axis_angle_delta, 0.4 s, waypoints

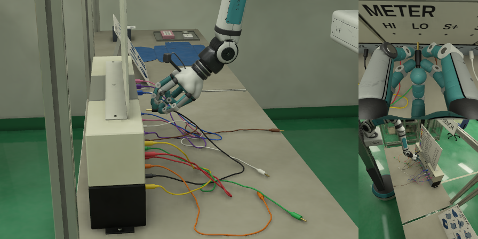R 603 -251 188, 73 2 -68, -53 -60 -59, 22, tips 0 -24 147, 23 -8 147, 8 8 144, 13 -17 93, -11 -5 144. Base. Camera 728 1259 716, -11 -93 -35, -99 12 0

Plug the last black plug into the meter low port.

position: 1.2 0.0 -1.1; rotation: -0.64 -0.48 -0.60 0.2; gripper: 0.7; thumb: 0.0 0.0 0.0; index: 0.0 0.0 0.0; middle: -0.8 -0.7 -0.6; ring: 0.0 0.0 0.0; little: 0.9 0.6 -0.6
base: 0.0 0.0 0.0
